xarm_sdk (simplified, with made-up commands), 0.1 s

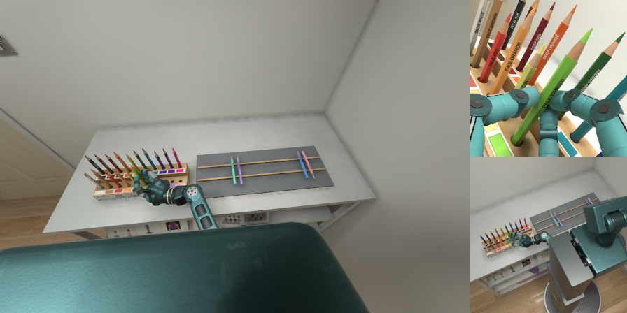R -301 485 108, -72 69 -5, 70 72 0, 8, tips 0 -19 151, 8 4 152, -8 4 153. Base. Head 85 52. Camera 36 75 717, 5 61 -79, 100 -9 0
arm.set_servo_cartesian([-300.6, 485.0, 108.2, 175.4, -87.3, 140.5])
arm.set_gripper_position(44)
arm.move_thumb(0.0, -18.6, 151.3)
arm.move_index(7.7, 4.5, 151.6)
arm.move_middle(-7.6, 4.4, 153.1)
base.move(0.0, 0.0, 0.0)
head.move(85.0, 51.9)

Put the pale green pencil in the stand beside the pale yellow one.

arm.set_servo_cartesian([-299.7, 485.0, 104.1, 175.4, -87.2, 140.5])
arm.set_gripper_position(0)
arm.move_thumb(0.0, -12.6, 148.6)
arm.move_index(4.8, 2.5, 149.8)
arm.move_middle(-3.8, 2.5, 151.3)
base.move(0.1, 0.0, 0.0)
head.move(84.9, 52.0)
